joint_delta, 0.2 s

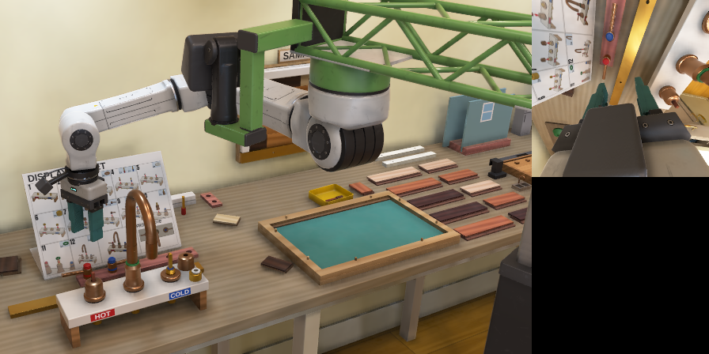R joints 15 91 -103 79 -87 77 -33, 818 240 947, 0 1 -100, -99 -11 0, 51. Torso joints 440. Base. Camera -320 948 1670, 60 -68 -41, -74 -67 3

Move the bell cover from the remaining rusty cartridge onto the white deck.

R484510512572492510625500 B500500500
